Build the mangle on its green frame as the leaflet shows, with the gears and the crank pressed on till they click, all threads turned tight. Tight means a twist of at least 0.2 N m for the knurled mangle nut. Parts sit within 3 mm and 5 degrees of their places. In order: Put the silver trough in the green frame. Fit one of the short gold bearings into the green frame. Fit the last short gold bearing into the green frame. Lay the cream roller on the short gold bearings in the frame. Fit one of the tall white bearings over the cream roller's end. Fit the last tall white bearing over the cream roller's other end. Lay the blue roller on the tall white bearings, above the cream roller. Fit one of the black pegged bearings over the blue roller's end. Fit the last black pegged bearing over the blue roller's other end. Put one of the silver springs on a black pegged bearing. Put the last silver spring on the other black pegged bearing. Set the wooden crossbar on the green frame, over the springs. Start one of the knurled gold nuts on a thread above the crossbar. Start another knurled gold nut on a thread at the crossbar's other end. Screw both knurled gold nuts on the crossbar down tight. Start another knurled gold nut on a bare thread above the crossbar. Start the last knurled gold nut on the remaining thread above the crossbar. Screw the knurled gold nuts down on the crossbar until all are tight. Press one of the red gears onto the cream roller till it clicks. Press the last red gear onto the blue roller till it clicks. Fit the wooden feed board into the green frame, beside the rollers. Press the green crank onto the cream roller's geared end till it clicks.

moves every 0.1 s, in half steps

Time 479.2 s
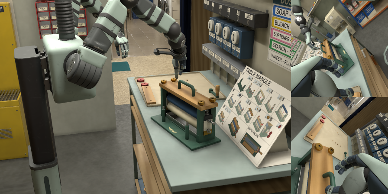C522 R532621617500600500523500597038t513514604i519564606m505564606r492534555e482530562 L465615683501600499444501583037t513486604i520436605m505436605r491466555e415524670

R491514580502464499500
R493516580500464500500
R493518580500464500500
R493518578502464499500
R493516571502466499500
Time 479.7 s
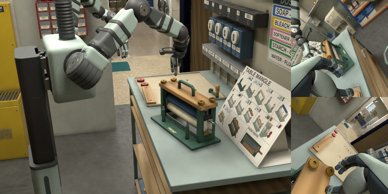C522 R530625639500600500489500599038t513514604i519564606m505564606r492534555e491543571 L465615683501600499444501583037t513486604i520436605m505436605r491466555e414523670

R494512556500474500500
R495510539500482500500
R495506518
R499502503502498499500
R499500498
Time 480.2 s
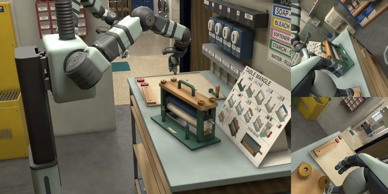C522 R529627646500600500478500598038t513514604i519564606m505564606r492534555e496552575 L465615683501600499444501583037t513486604i520436605m505436605r491466555e414523670

hold
R499504498
R499522498
R499542498
R499548498
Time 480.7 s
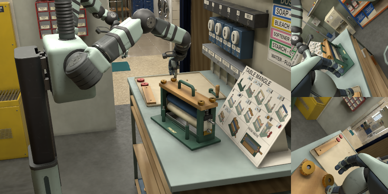C522 R530632646500600500478500598038t513514604i519564606m505564606r492534555e496555576 L465615683501600499444501583037t513486604i520436605m505436605r491466555e414524670

R499542498e513520500
R499524498
hold
hold
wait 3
R499500496
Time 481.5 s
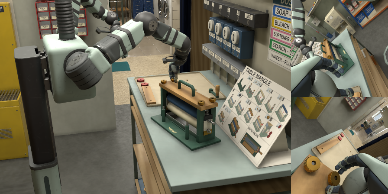C522 R530636646500600500478500598038t513514604i519564606m505564606r492534555e498557576 L465615683501600499444501583037t513486604i520436605m505436605r491466555e414523670

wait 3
Rt500503501i500496500m500496500
Rt500505501i500495500m500494500
Rt500505500i500494500
Rt500506500i500494500m500494500
Rt500506500i500494500m500494500
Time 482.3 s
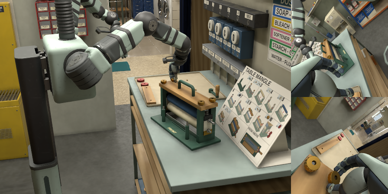C522 R530636646500600500478500598027t513519605i519558606m505558606r492534555e498557576 L465615683501600499444501583037t513486604i520436605m505436605r491466555e414523670

Rt500501500i500494500m500494500
R497500499i500494500m500494500
Ri500499499m500494499
Rt501513497i500495498m500496498
Rt502523494i499492497m500494496r500500498
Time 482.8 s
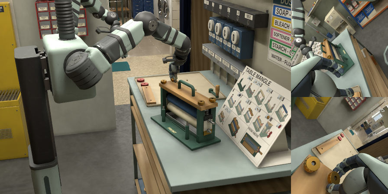C522 R530636646500600500478500598021t513518605i520553605m505552606r492534555e498557576 L465615683501600499444501583037t513486604i520436605m505436605r491466555e414523670

Rt502526492i499490497m500492496
Rt501520494i499492498m500493497r500500497
R497500499502502499500i498491497m500492496
R496500499502508499500t501519494r500500498
R495500497500510500500t501521494i498490497m499491496r500500498
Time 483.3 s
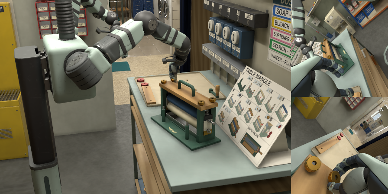C522 R530636646500600501481499598019t513521605i520553605m506553605r492534552e497556576 L465615683501600499444501583037t513486604i520436605m505436605r491466555e414523670

Rt502522493r500500498
Rm499490496r500500498
Rt504523492m500489495r500500498
Rt504525491i498489496r500500498
R497500499500506500500t505533485i498484493m500484492r500501498
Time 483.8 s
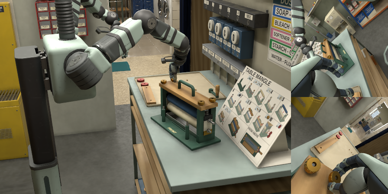C522 R530636646500600500483500599019t512522605i520553605m505553605r492534549e497555576 L465615683501600499444501583037t513486604i520436605m505436605r491466555e414523670

R497500499500514500500t505535484i498483493m499483491e498488492
R497500499500520500500t506536483
R497500499502524499500r499501499e494482494
R498498501499518498500
R498498501500510500500i495483493
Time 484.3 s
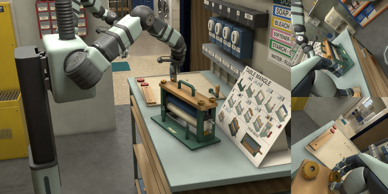C522 R530636646500600500500500600016t510523604i522552605m503551604r491536547e495551575 L465615683501600499444501583037t513486604i520436605m505436605r491466555e415523670

hold
hold
hold
R500500500499514498500e500492492
R500498500499524498500t510535483m501485492
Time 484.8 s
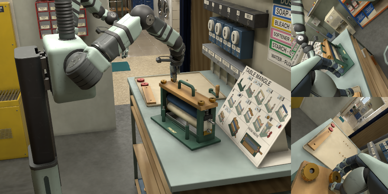C522 R529637646500600500504500600017t510523604i520552605m503551604r491536547e495551574 L465615683501600499444501583037t513486604i520436605m505436605r491466555e414523670

R499498498502520499500
hold
hold
hold
R500500500500514500500
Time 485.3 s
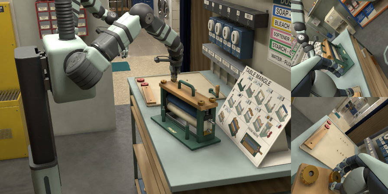C522 R530636646499600501513499599017t510523604i520553605m503552604r491536547e494549573 L465615683501600499444501583037t513486604i520436605m505436605r491466555e414524670

R500500500500526500500e493490498
R498498501499520498500
hold
Rt512535483i497481492
hold
R499498498500504500500
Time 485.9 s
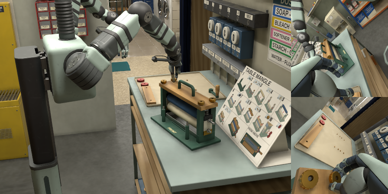C522 R529636646500600500524500597017t510523604i520552605m503552604r491536547e493548573 L465615683501600499444501583037t513486604i520436605m505436605r491466555e414524670

R499500498500516500500
R500500500502526499500e495492497
R499498498502520499500
hold
hold
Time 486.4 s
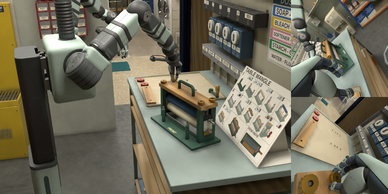C522 R529636646500600501536499593017t510523604i520552605m503552605r491536547e493546573 L465615683501600499444501583037t513486604i520436605m505436605r491466555e414524670

hold
R500500500500512500500t513535482
R500500500500522500500e494496502
hold
R500498500500508500500
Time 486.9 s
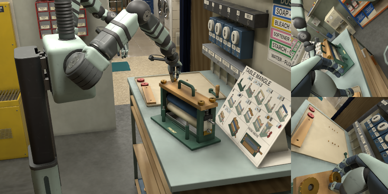C522 R529636646500600501544499590017t510523604i520552605m503552605r491536547e492546573 L464615683501600499444501583037t513486604i520436605m505436605r491466555e414524670

hold
hold
R500500500499512498500
R500500500499522498500e497498503
R500498500502518499500
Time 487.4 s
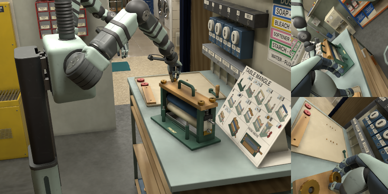C522 R529636646500600500551500586017t510523604i520551605m503552605r491536547e491546574 L464615683501600499444501583037t513486604i520436605m505436605r491466555e414523670

hold
hold
hold
R500500500500512500500
R500500500500522500500t514536482i497482492
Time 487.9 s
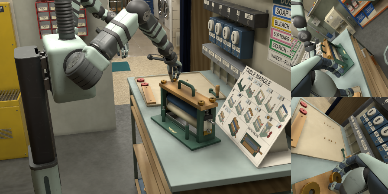C522 R529636646500600501555499584017t510523604i520551605m503552605r491536547e491546574 L465615683501600499444501583037t513486604i520436605m505436605r491466555e415523670

R500498500500518500500e495500504
hold
Ri495482491m501483492
hold
R498500501500504500500
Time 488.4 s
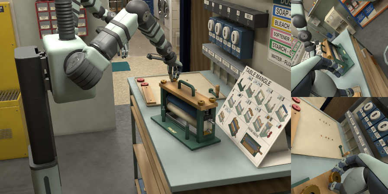C522 R530636646500600501561500579017t511522604i522551605m508553605r491536547e491546574 L465615683501600499444501583037t513486604i520436605m505436605r491466555e414524670

R496500501500512500500t515537481i494481490
R492500502500520500500e496502508
R492500502502516499500e501502502
Ri492479490m495484492
hold
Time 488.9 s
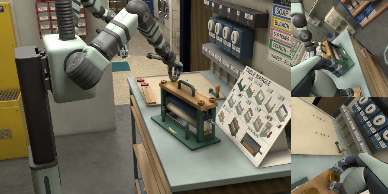C522 R530636646501600501569499573017t512522604i524551605m509552605r491536547e491546575 L465615683501600499444501583037t513486604i520436605m505436605r491466555e415523670

hold
Rt512529488i497484493m497488494
R494500502t506510497i500494498m500496498
Rt501500500i502500500m501500500
Rt501499500m501501500
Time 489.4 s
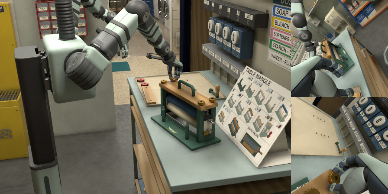C522 R530636646501600501569499573020t510520604i521552605m508553605r491536547e490546575 L465615683501600499444501583037t513486604i520436605m505436605r491466555e414523670

Ri501501500m501501500
Rt502500500i500501500m501501500
Rt502499500i500503500m501503500
Rt503496500i500507500m500507500r500499502
Rt503494499i499510500m499511499r501498505
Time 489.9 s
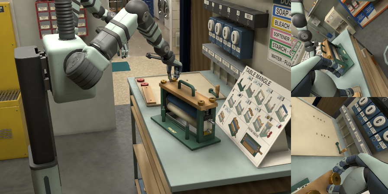C522 R529636646500600501569499573029t512516605i522557605m508559605r491535548e490546575 L465615683501600499444501583037t513486604i520436605m505436605r491466555e414523670

Rt502496500m497508500r501498507
Rt500499500m497504500
Ri499502500m498500500r500500504
hold
Rt500501500m500499500
R499500496500498500500
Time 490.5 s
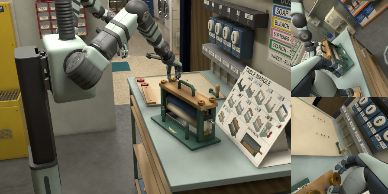C522 R529636646500600501569499573037t513514604i520564605m505564605r492534555e490546575 L465615683501600499444501583037t513486604i520436605m505436605r491466555e414523670

hold
hold
hold
R497488499t500499500i500501500m500501500
R497476499
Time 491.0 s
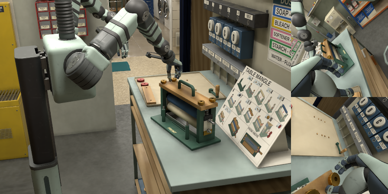C522 R529634646500600501568499573037t513514604i520564605m505564605r492534555e490545575 L465615683501600499444501583037t513486604i520436605m505436605r491466555e414523670

R497468497
R496470495500496500500
R494478495500490500500
R492488494500482500500
R486496490500472500500
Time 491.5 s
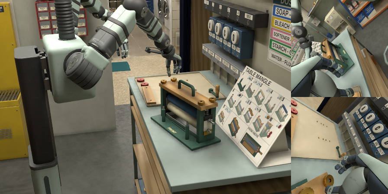C522 R528629646500600501560499580038t513514604i520565605m505565605r492534555e489541571 L465615683501600499444501583037t513486604i520436605m505436605r491466555e414523670

R484498488500466500500
R484500488500464500500
R484500488500464500500
R482500489498462501500
R482500489498462501500
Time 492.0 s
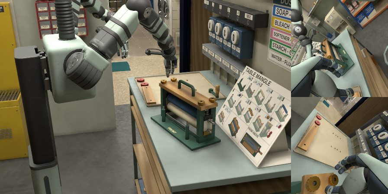C522 R524628643500600500534500594038t513514604i520565605m505565605r492534555e493541566 L465615683501600499444501583037t513486604i520436605m505436605r491466555e414523670

R482500489500464500500
R482500489500464500500
R481500487500462500500
R482498489500462500500
R482498489500464500500
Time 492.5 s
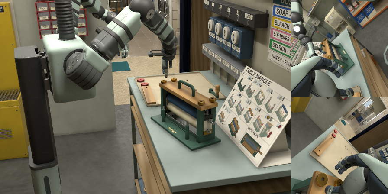C522 R519628641500600500496500600038t513514604i520565605m505565605r492534555e495542562 L465615683501600499444501583037t513486604i520436605m505436605r491466555e414523670

R484500490500468500500
R487500492500474500500
R489500493500480500500
hold
hold
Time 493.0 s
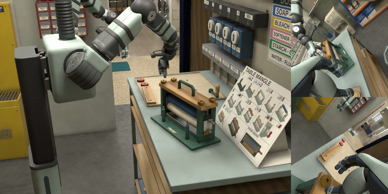C522 R517628639500600500478500598038t513514604i520565605m505565605r492534555e497543562 L465615683501600499444501583037t513486604i520436605m505436605r491466555e414523670

hold
R497522499500500500500
R497540499500498500500
R499544498
R500536500
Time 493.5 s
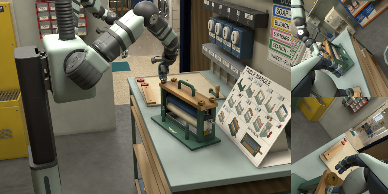C522 R517635639500600500477500597038t513514604i520565605m505565605r492534555e499546563 L465615683501600499444501583037t513486604i520436605m505436605r491466555e414523670

R497522499
hold
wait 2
Rt500502500i500499500m500499500
Rt500505500i500496500m500495500
hold
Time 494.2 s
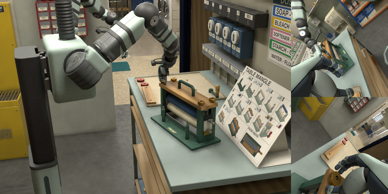C522 R517636639500600500477500597035t513516604i520563605m505563605r492534555e499548564 L465615683501600499444501583037t513486604i520436605m505436605r491466555e414523670

Rt500504500i500495500m500495500
Rt500504500i500496500m500495500
Rt500504500i500496500m500495500
Rt500504500i500496500m500495500
Rt500499500i500496500m500495500
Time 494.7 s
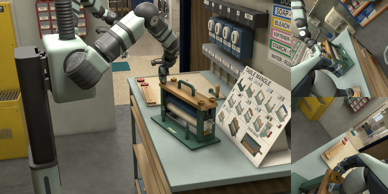C522 R517636639500600500478500597023t513520605i520557605m505555605r492534555e499547564 L465615683501600499444501583037t513486604i520436605m505436605r491466555e414523670

Ri500496500m499500500
Ri500496500m500501500
Ri500495500
Rt500506499i499498499m500497499
Rt501515496i499495498m500492497r500500498
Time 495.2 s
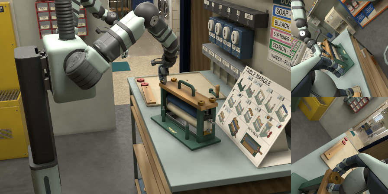C522 R517636640500600500478500597022t513520604i520553605m505554605r492534555e499547564 L465615683501600499444501583037t513486604i520436605m505436605r491466555e414523670

Rt501519495i498493497m500491497
Rt501515497i499493498m500493498r500500497
R497500497500506500500t502516496i499492497m499492497
R497500497500510500500r500500498
R497500497500508500500r500500498
